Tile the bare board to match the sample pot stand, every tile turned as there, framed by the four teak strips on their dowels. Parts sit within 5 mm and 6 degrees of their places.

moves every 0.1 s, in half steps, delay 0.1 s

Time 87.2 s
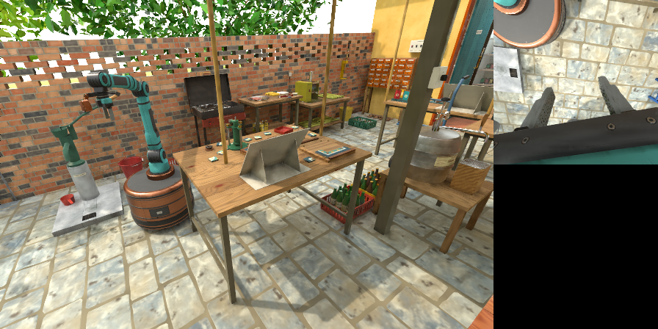C527 R285588603500600501577500436068

B559474483
B561472483
B563471482
B565471482
B567470481
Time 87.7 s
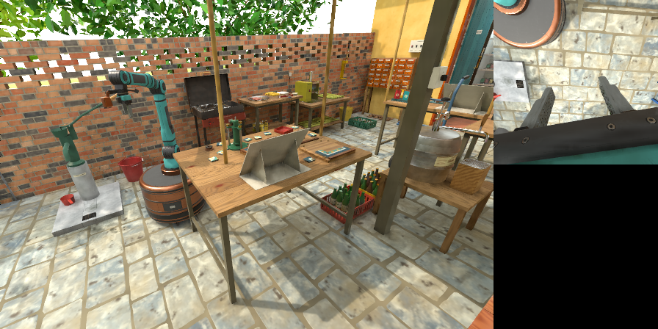C527 R306588623500600501572500431068

B568469481
B569469481
B570468481
B571468480
B571467480
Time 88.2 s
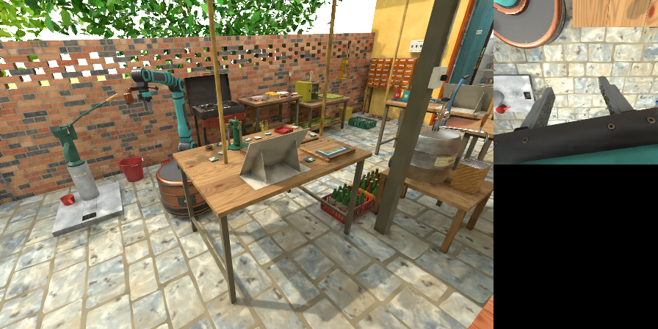C527 R332588644500600501567500426068

B571468480
B572468480
B572468480
B571468480
B569468481
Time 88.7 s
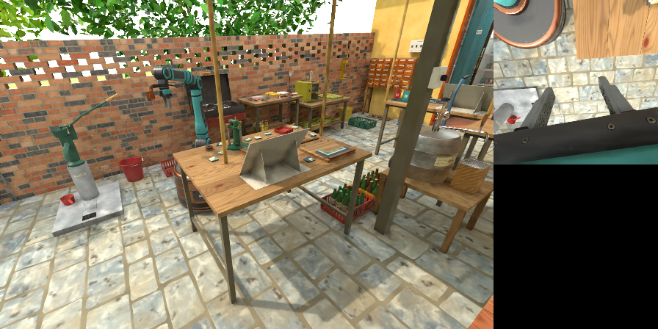C527 R360588664500600501562500421068

B568469481
B567469481
B566470482
B564471482
B562472483
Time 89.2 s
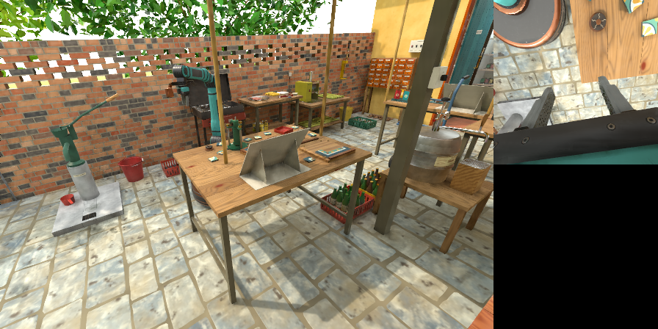C527 R388588681500600501556500417068

B560473483
B558474484
B555476485
B552477486
B548478486
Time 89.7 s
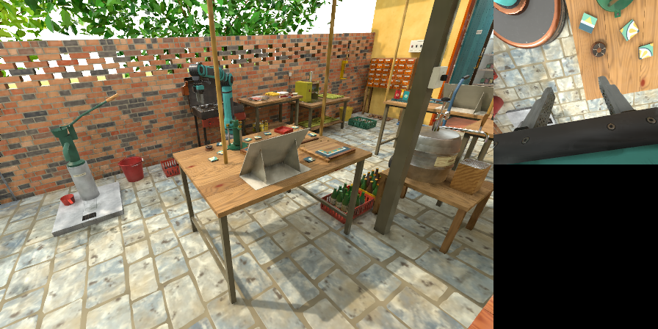C527 R412588693500600501552500414068

B545479487
B542481488
B539483489
B535485490
B532486492
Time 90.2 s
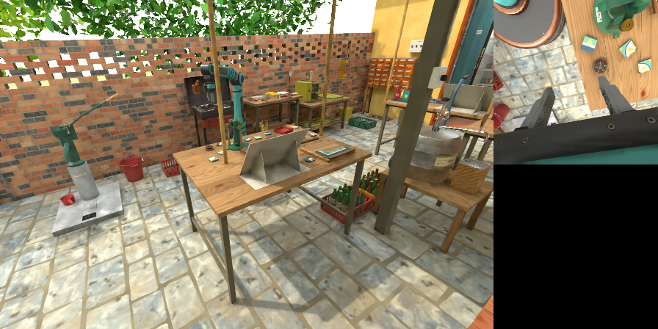C527 R429588701500600501548501412068

B528488493
B523490493
B519492494
B515493496
B511495497
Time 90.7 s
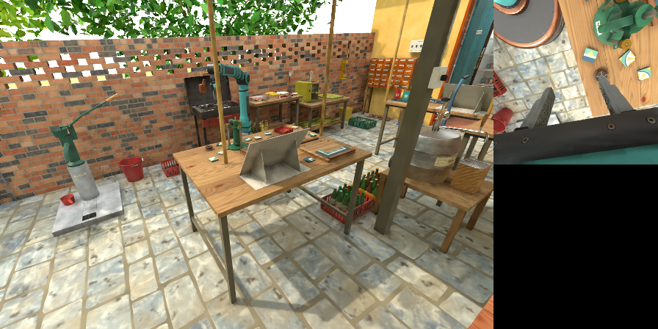C527 R439588706500600501546500411068

B507497498
hold
hold
hold
hold
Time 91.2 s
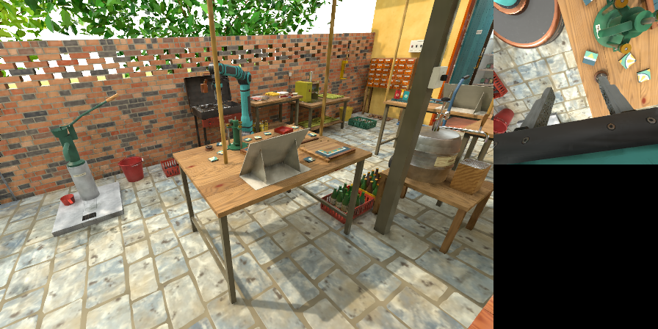C527 R440588706500600501546501411068

hold
R496518498500490500500
R491544492500480500500
R484584479500462500500
R478616471500446500500
R476638468500436500500
